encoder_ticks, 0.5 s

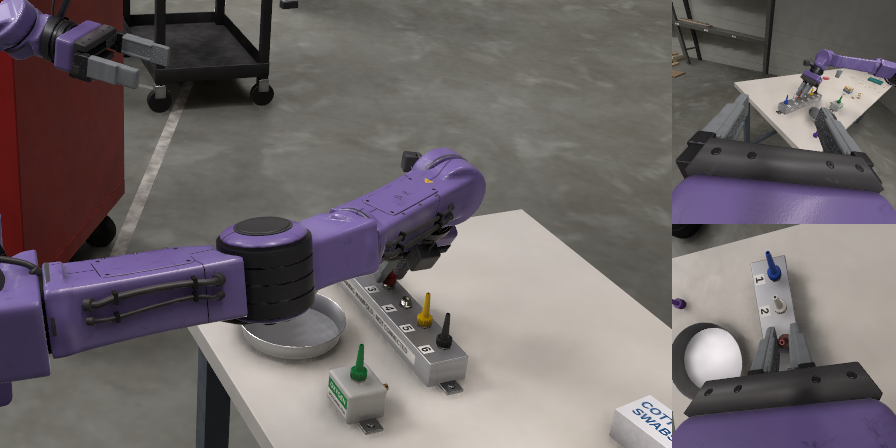R joints 94 10 77 43 107 82 -87, 658 -1 63, 0 53 -85, 100 -1 0, 19. L joints 113 124 78 129 -19 -47 131, 427 358 241, 74 -67 -10, -67 -74 0, 94. Torso joints 652. Camera -22 -1131 819, 41 78 -47, 90 -43 8
3122,2157,2924,2536,3270,2976,1056,19,3329,3456,2937,3521,1828,1514,3539,94,652

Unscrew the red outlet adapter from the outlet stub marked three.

3178,2258,2876,2793,3184,2724,1612,34,3329,3458,2937,3521,1829,1513,3539,94,652
